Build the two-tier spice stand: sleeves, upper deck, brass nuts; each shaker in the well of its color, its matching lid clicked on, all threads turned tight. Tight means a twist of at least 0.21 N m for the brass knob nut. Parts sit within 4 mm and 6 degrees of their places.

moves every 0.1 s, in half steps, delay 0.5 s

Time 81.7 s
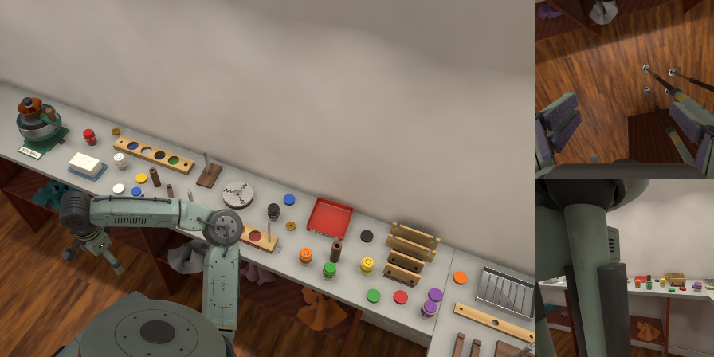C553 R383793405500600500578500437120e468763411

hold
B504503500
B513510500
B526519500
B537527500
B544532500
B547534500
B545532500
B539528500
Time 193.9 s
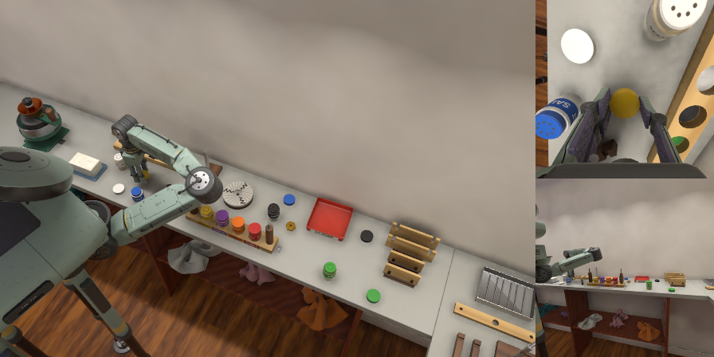C553 R383838516500600500519500598041e451781456

R603482470e505512421
R603484470e493486418
R601486466e489484420
R600486459501498498500e490500427
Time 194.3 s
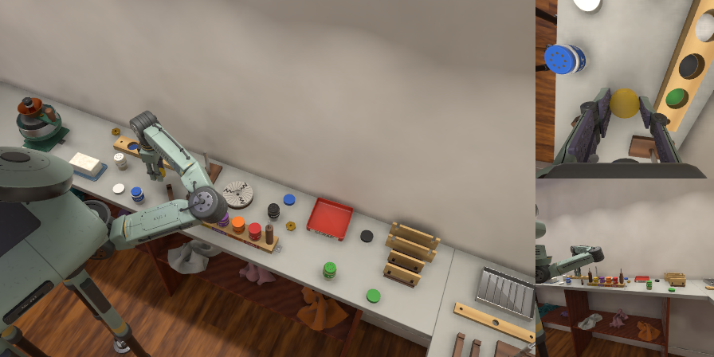C553 R401830511499600500519500598041e454782441

R595486452e486496427
R592486444e478484425
R568490438e476488429
R546494429e478506430
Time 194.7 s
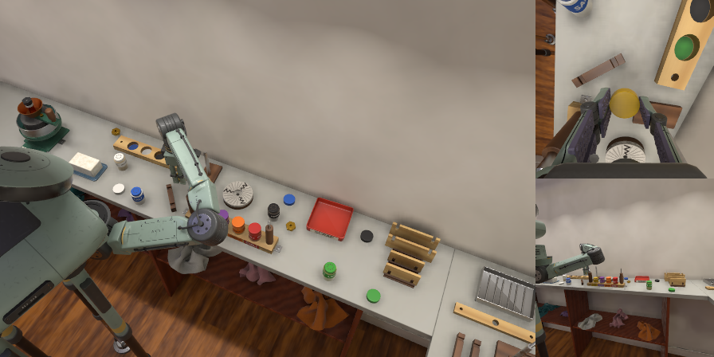C553 R423826504499600500519500598041e455784424

R516500421e466494422
R495506414e453482413
R485514429e459492427
R487520451e474510450
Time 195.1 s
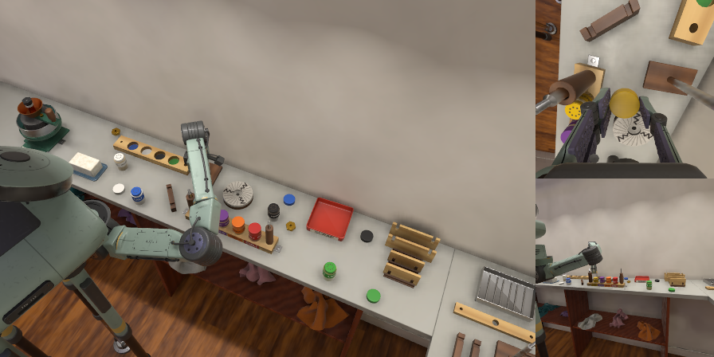C553 R442823494499600501518499598041e452782407

R493516474
R497506492
hold
hold
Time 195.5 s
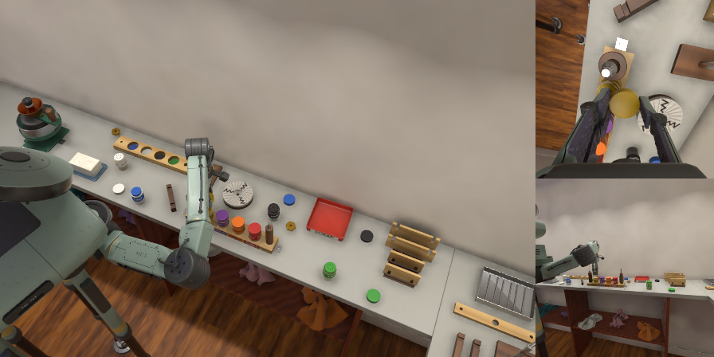C553 R445824475501600501518499598041e442781386

R500508500
R498514499
R500520500
R500518500
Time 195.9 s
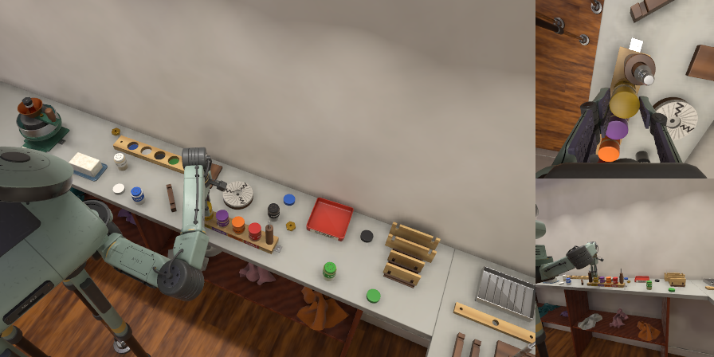C553 R444826472500600501518499598041e441782383

R500516500
R500510500
hold
R500506500
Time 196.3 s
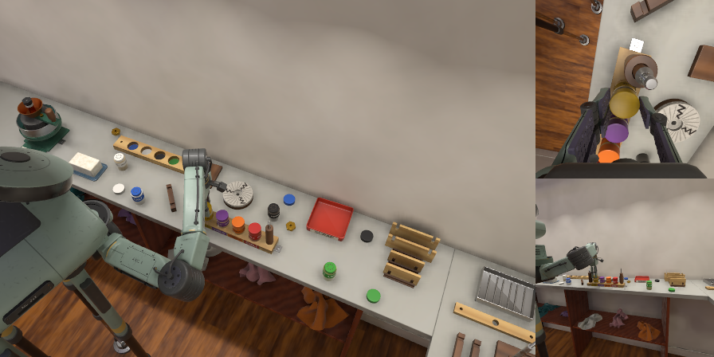C553 R444828472500600500518500598041e441783383

hold
hold
R500500500
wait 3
R500500500500500500513
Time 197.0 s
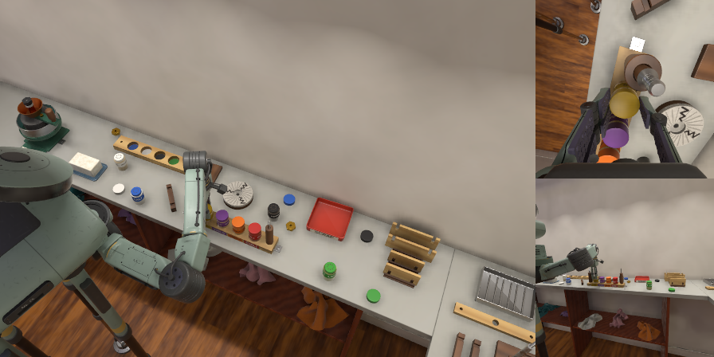C553 R444831472500600500518500598041e441785383

hold
hold
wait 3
R500496500
R500480500
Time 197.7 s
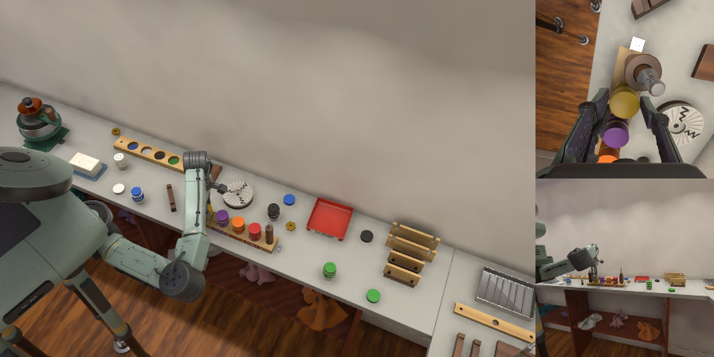C553 R444831472500600500518500598049e441785383

R500472500500500500472
R500480500
R502492501
R502500501
R500506500
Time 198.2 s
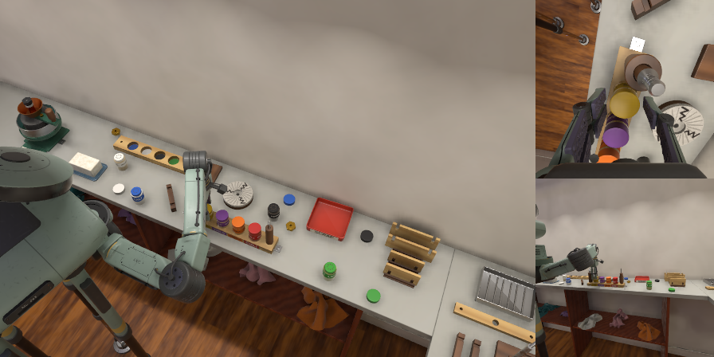C553 R444830472500600500518500598055e441785383

R500516500
R500524500
R500526500e499504497
R500530500e499506497
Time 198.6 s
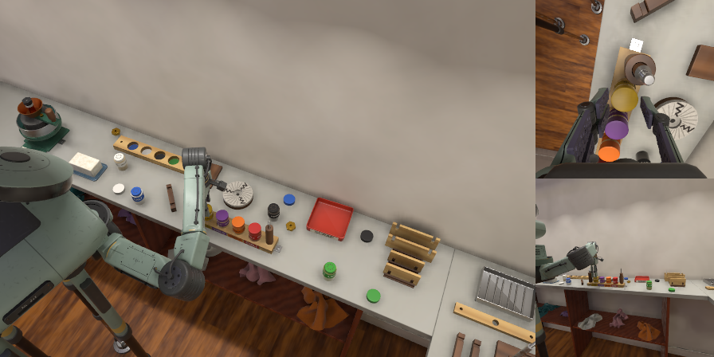C553 R444826472500600501518499598043e441783383

hold
hold
R500530500499500502497
R500530500499500502496
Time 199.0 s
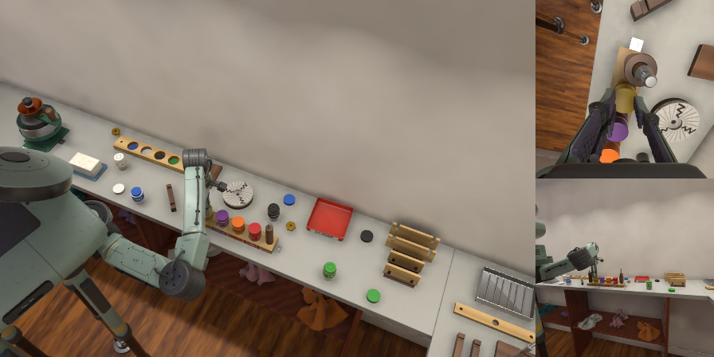C553 R444828472500600501518499598027e442784383

R500530500499500502509
R500530500499500502490
R500530500499500502510
R500530500500500500490
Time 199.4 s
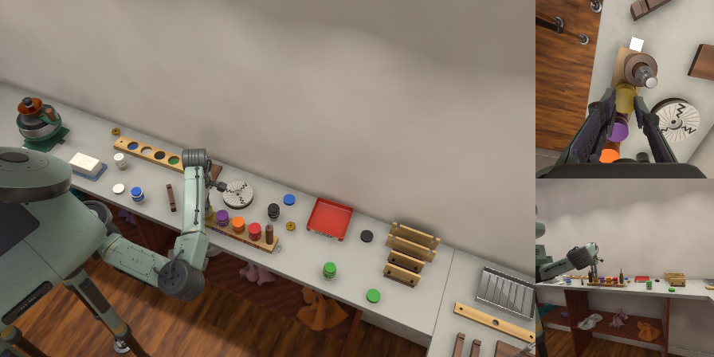C553 R444828472500600500518499598027e441783383

hold
R500528500499500502495
hold
hold
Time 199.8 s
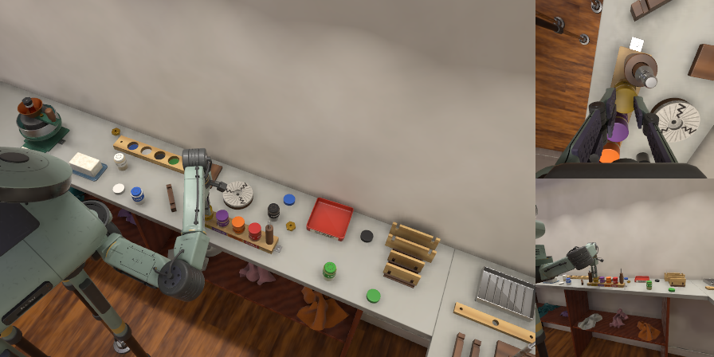C553 R444828472500600500518500598026e441783383

R500512500500500500505
R501492503
R502464514
R502438530e508462533
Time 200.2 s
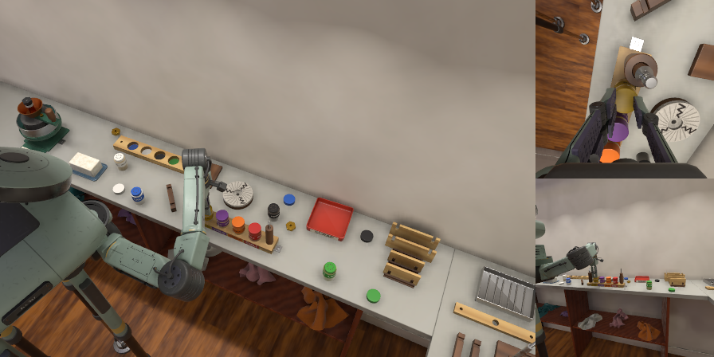C553 R444828472500600500518500598025e441783383

R502438548e514456552
R500450565e519458568
R479474579e521464576
R456490590e520466584
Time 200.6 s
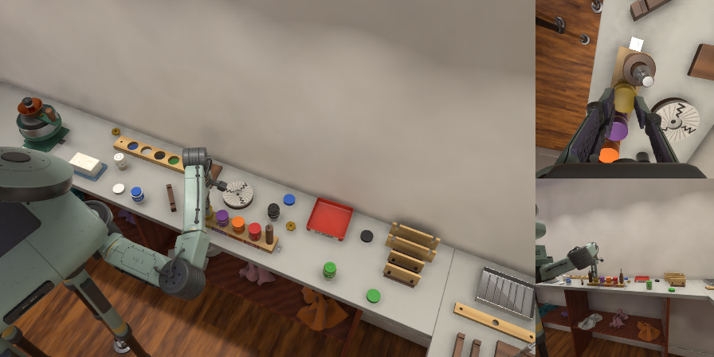C553 R444826472500600500518500598030e441783383

R435506590502502501500e516470587
R429516585502508501540e518486588
R424520582500512500540e526510599
R420524580500512500540e525522605
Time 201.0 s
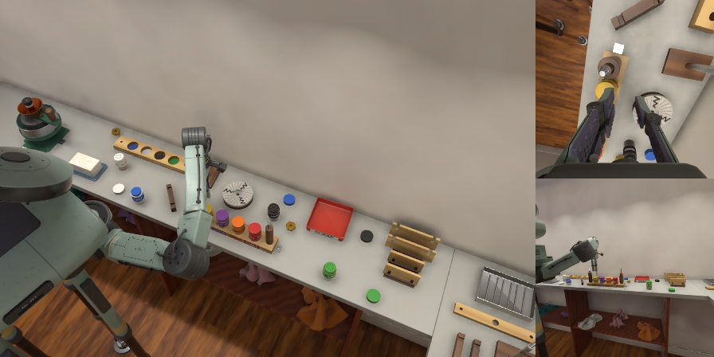C553 R443814486500600500518500598030e445773398

R421526579502514501540e509506599
R417526579502516501536e503508603
R421528574502516501500e500518606
R420530576502514501500
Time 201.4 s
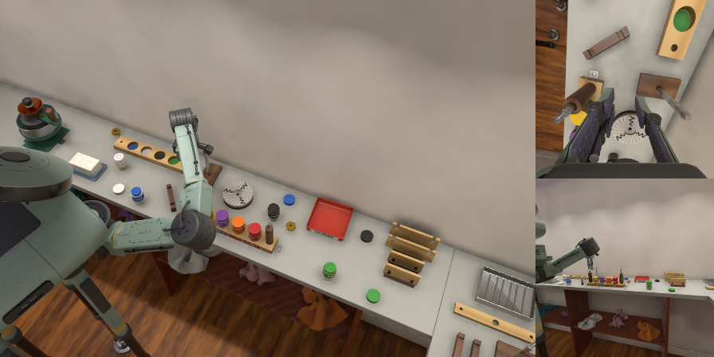C553 R428817505500600499523501597035e450770419

R419532575502512501500
R419534573501510498500e481528607
R422540572e475534606
R428544569502502501500e468524592
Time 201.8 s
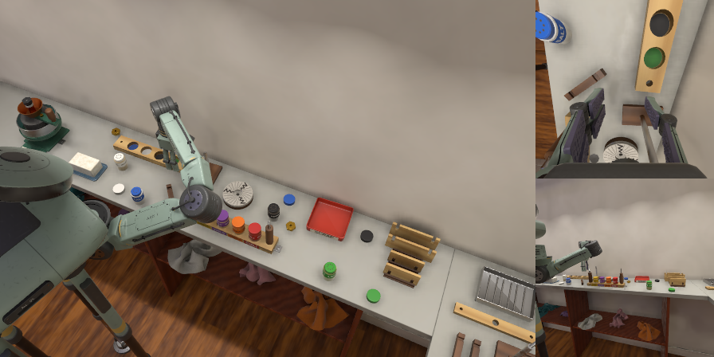C553 R411822521500600499533501594068e451773441

R442546556e473518569
R460546538e480516548
R481530519e491512522
R495510506
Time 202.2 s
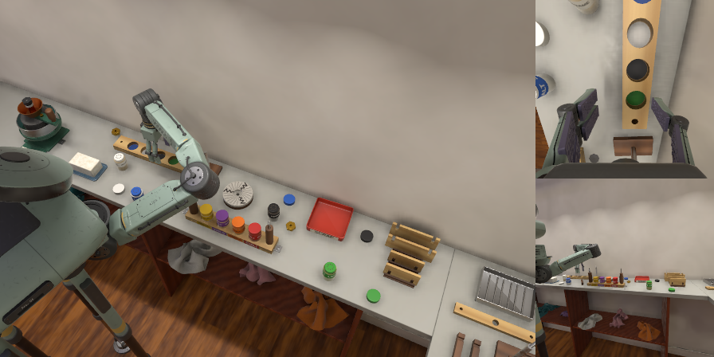C553 R396828535500600499540501592078e448775459

hold
hold
R501516498
R501530498
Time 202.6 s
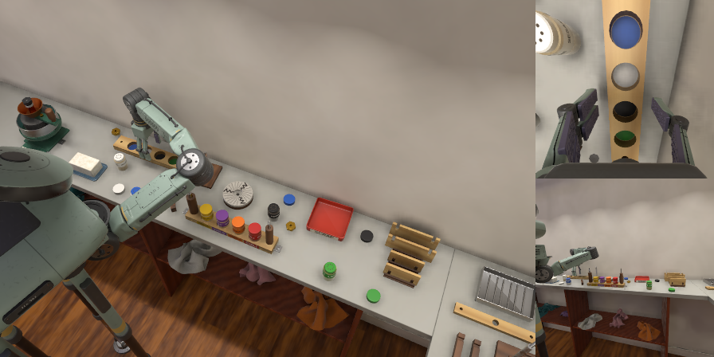C553 R385838546500600499540501592078e441780476

R501534498
R501528498500500500482
R501520498
R500510500
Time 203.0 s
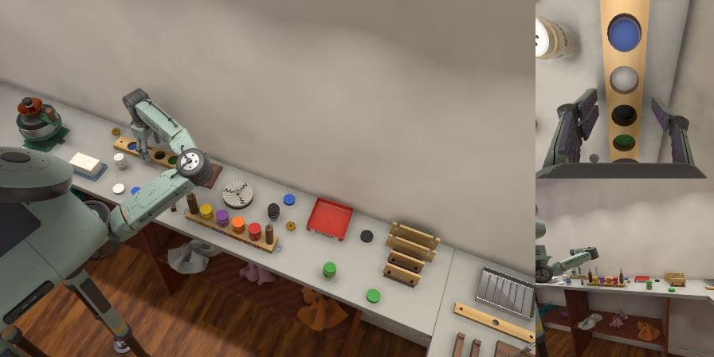C553 R384839546500600500540500592078e442781476

hold
hold
R500500500500500500487
hold
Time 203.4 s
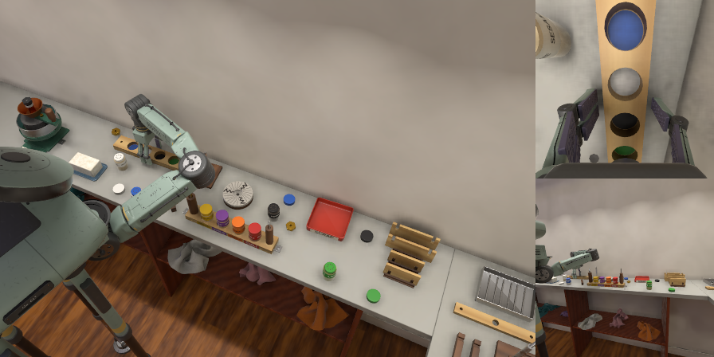C553 R385845545500600500540500592072e443784476

hold
hold
hold
hold
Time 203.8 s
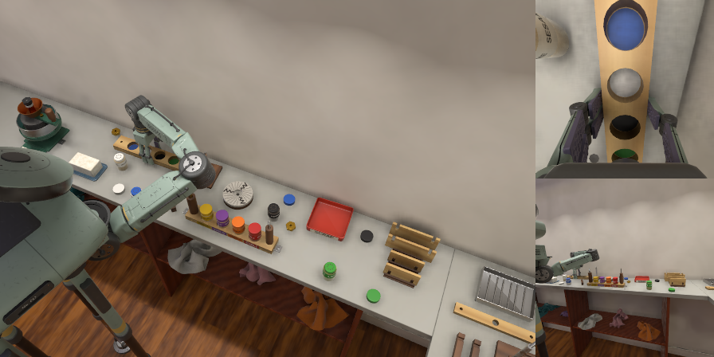C553 R385846545500600500540500592059e443785476

hold
hold
R507476481500516500500
R516448461500532500500e510460458
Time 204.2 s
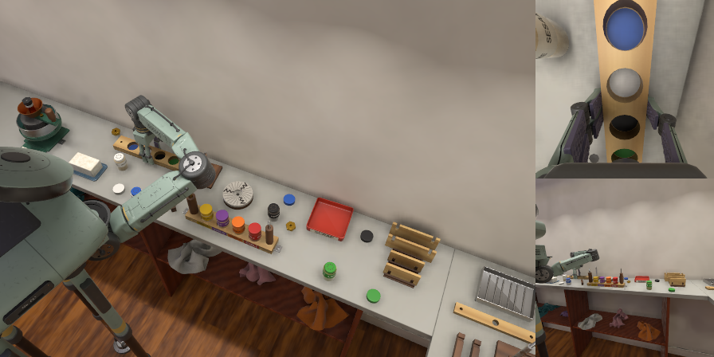C553 R385846545500600500540500592058e443785476

R522428439500548500500e515446436
R524426427500556500500e521466428
R528428420498564499500e525482425
R530434421497566501500e518476422
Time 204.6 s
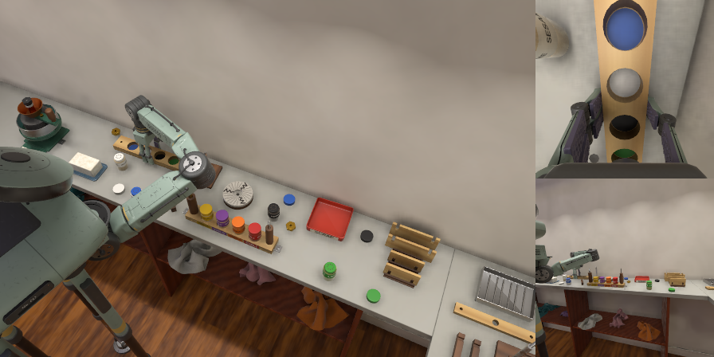C553 R385845545500600500541500591058e443785476

R529440427497566501500e512468421
R528442429498568499500e513486426
R531446431500566500500e511492427
R535452432499566502500e503480416
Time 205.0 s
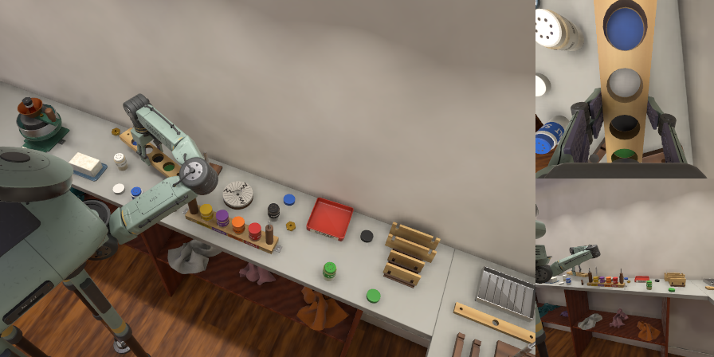C553 R389831532500600501571499570058e446777464

R540456435497568501500e493466409
R542460436497568501500e487468408
R546466441498566499500e484474409
R550468442500566500500e490496418
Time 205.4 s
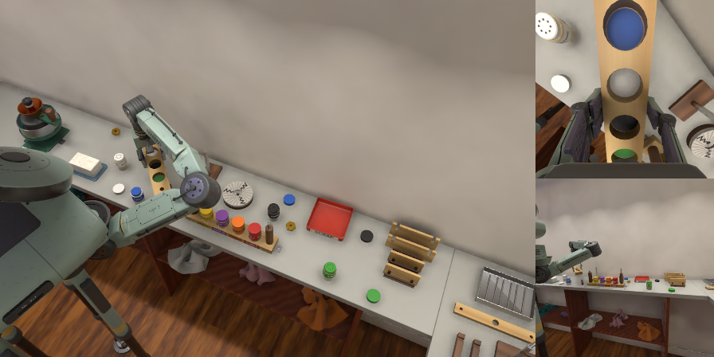C553 R395819516500600501596500528058e450772447

R556472443500566500500e496514426
R560476445500566500500
R563482447498566499500
R567484449498568499500
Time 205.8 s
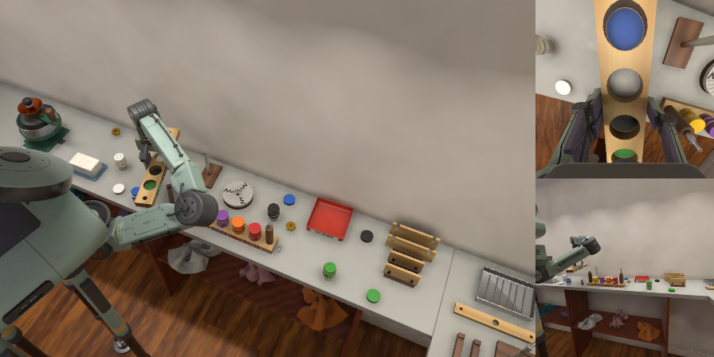C553 R404810503500600500598500479058e449767428

R570488451500566500500
R574490453500566500500e485516443
R578494453500566500500e487520451
R582496455498566499500
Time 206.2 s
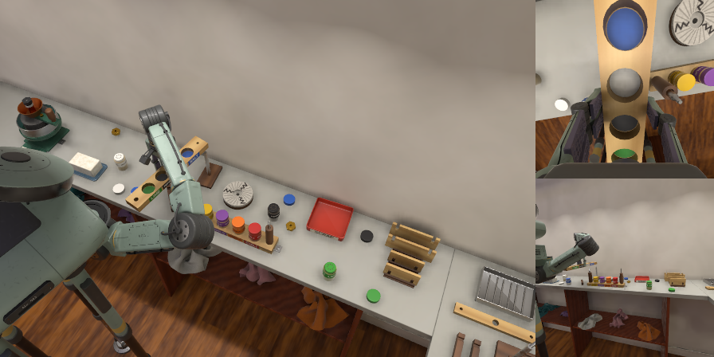C553 R416805491500600501577501436058e447768411

R585498454498566499500
R588500451500566500500e480508460
R594502449500562500500
R594506449498558499500
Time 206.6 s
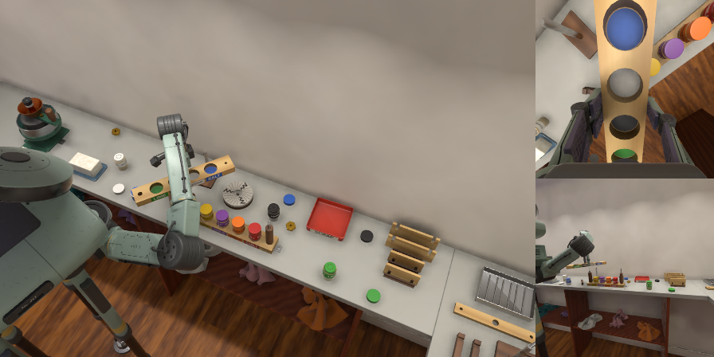C553 R433802479500600501531501405058e441769393

R578510457499546497500
R557514469499532497500
R532510483501518498500
R511502497
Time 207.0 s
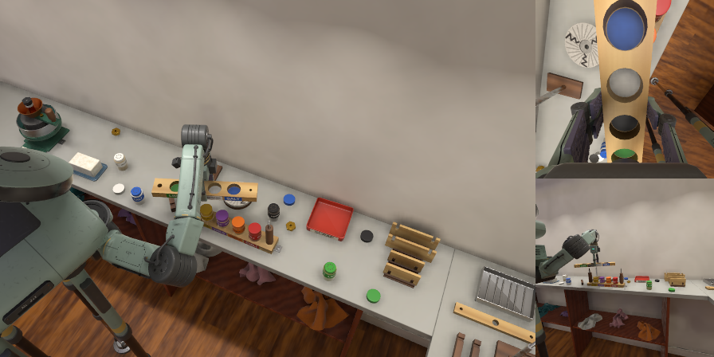C553 R449803470499600500488500401058e437770386

hold
hold
hold
hold
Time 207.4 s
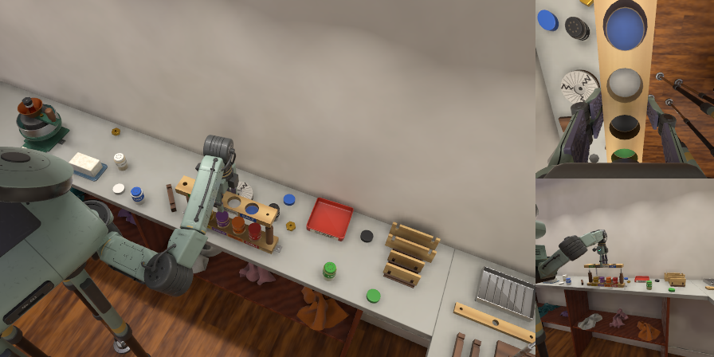C553 R464805462500600500458500409058e435771382

hold
R497498501
hold
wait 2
R500506500
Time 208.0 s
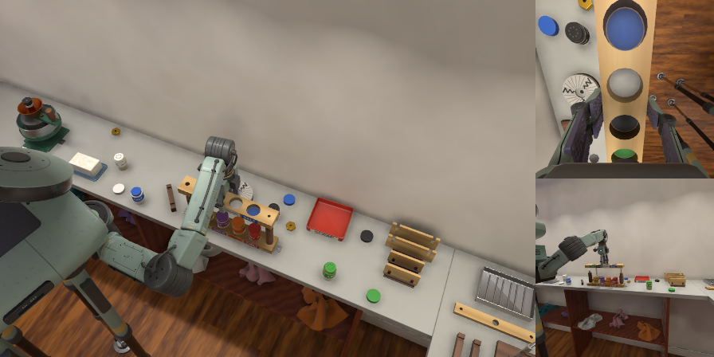C553 R465805462500600500458500409058e435772381

R500514500
R500518500499500502500
R500518500e501504498
R502516501e500504496
R500514500502500501500e500506496
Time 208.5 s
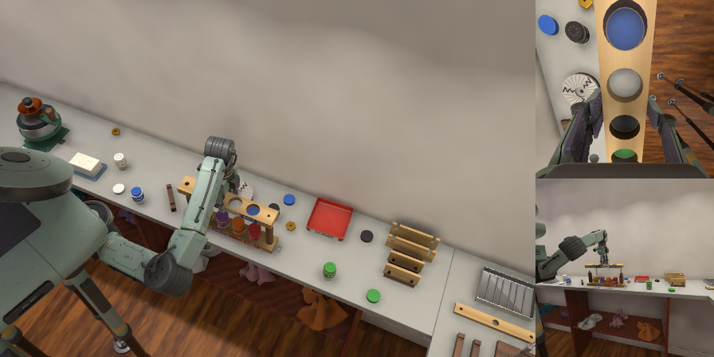C553 R465805462500600501458500409058e435772381

R500512500
R500508500
R502504501
R502502501500498500500
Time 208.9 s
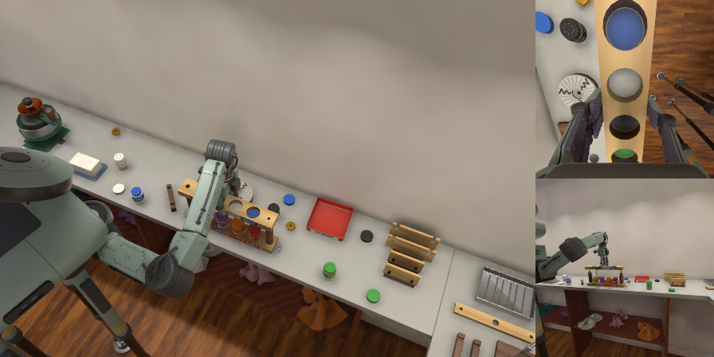C553 R465809462499600500458500409058e435773381

hold
R499500502
R498500499500500500500
R497502496500502500500
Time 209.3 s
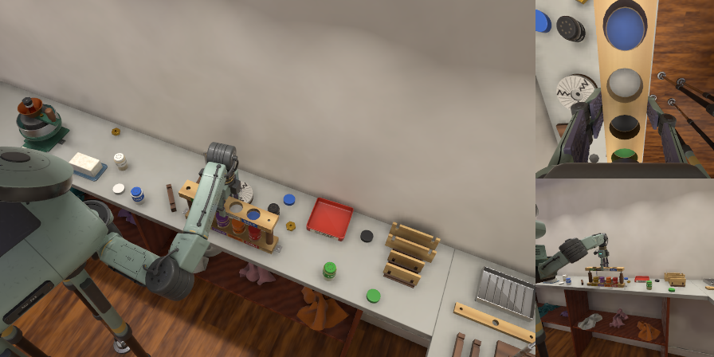C553 R465812462499600501458500409058e436774380

hold
R499502497
R500512500
R499522502500500500500
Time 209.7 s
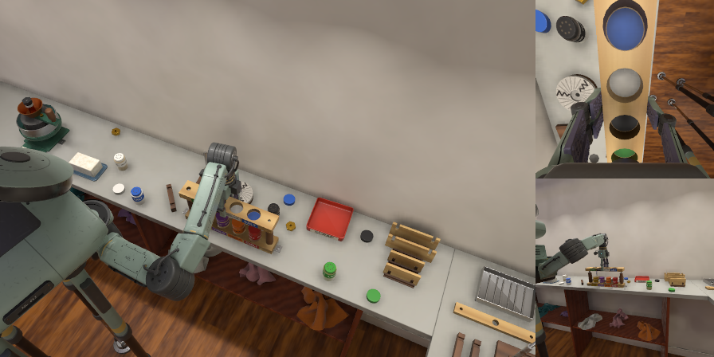C553 R465812462499600500458500409058e436775380

R499522502
R500518500
R500510500
hold
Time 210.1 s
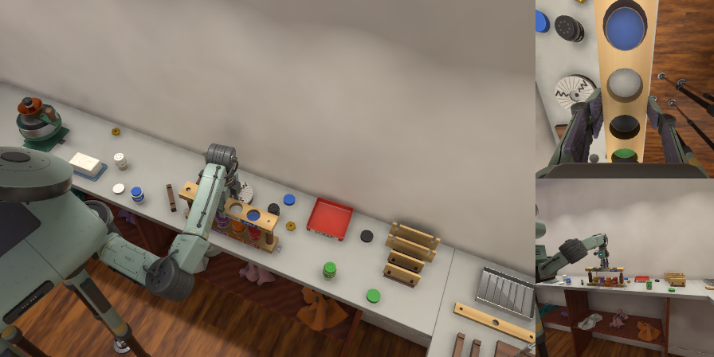C553 R465813462499600501458500409058e435775380

hold
R500500500
hold
hold
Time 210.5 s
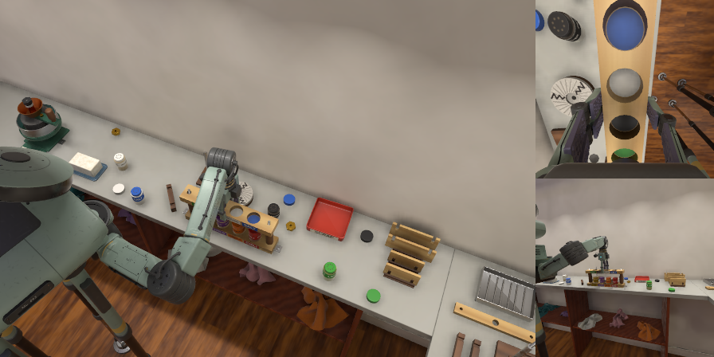C553 R465817462500600500458500409058e436777379

hold
R500498500
hold
hold
hold
R500500500500500500514
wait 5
R500494500500496500500
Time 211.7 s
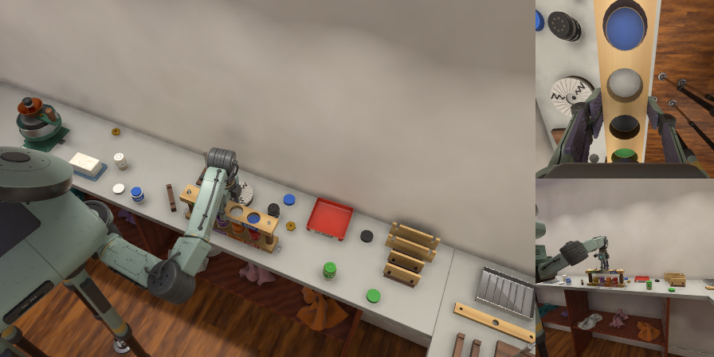C553 R465817462500600500458500409061e436777379

R505468498498482499500
R513440496498466499500
R530424491500450500500
R548428485500438500500e502474521
R564450481500436500500e501472521
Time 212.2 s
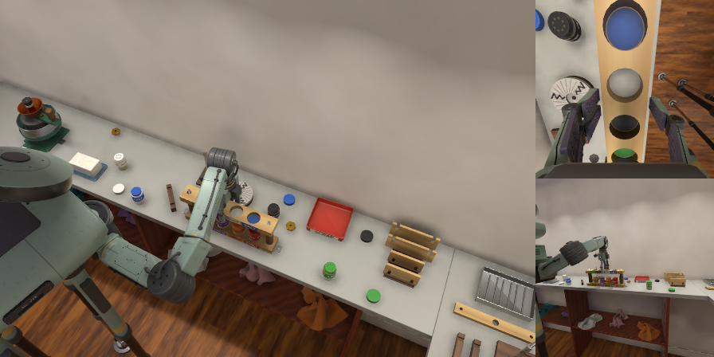C553 R465817462499600500458500409072e436777379

R574470482500434500500e512492524
R575498489500436500500e517502524
R578516497499434497479e518502527
R572528504499434497500e523512530
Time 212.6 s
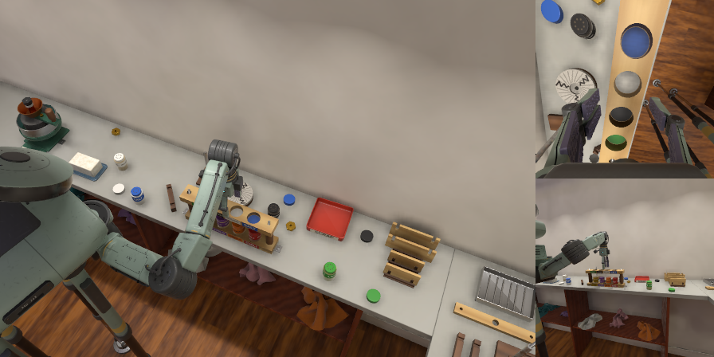C553 R469804461500600500485500401072e437774383

R568536508499432497500e529528531
R564544511501434498500e522518527
R562548514501434498500e518510530
R558548514499436497500e522518532
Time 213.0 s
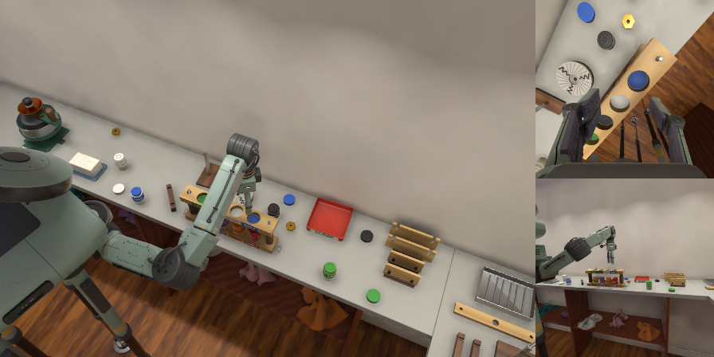C553 R482799458499600501527501404072e439773387

R558554514499434497500e525532531
R554562512501434498500e525540526
R550570512501434498500e523540525
R544582511501434498500e521546520
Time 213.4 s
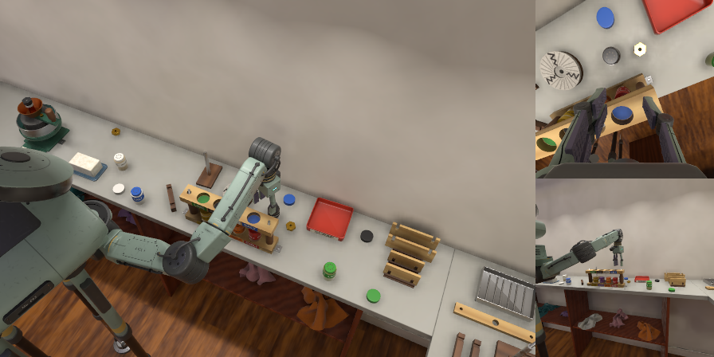C553 R497806459499600500569501427050e444776393

R536590509501438498500e515550510
R520586506501450498500e510546498
R508570502501462498500e505540491
R500540500501478498500e502520492
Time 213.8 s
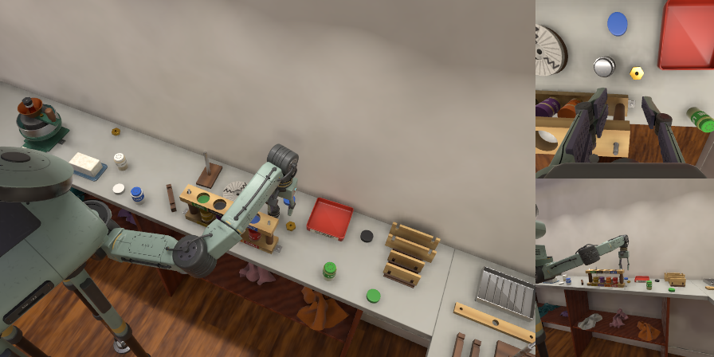C553 R509817462499600500595501468051e449782400

hold
hold
hold
R499512502
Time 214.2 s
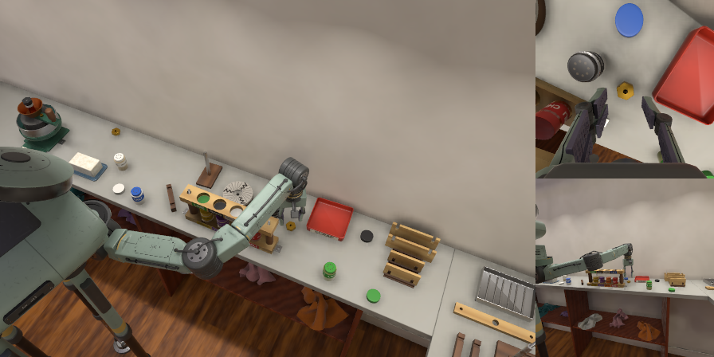C553 R517835464499600500599501510051e453792403

R499522502
R499526502
R500520500498500499487
R500514500
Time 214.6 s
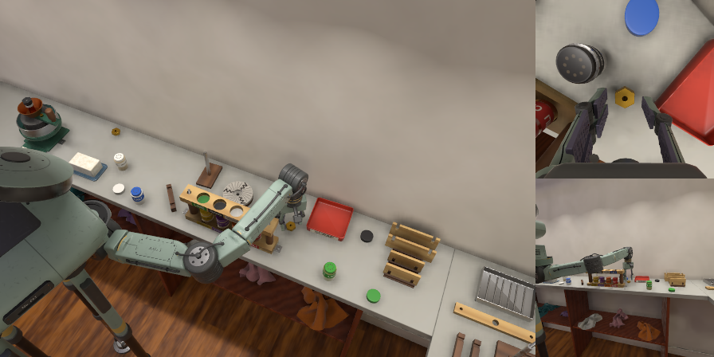C553 R517840464500600500598500520051e453794402

R500508500
R500504500
hold
R500500500500500500487
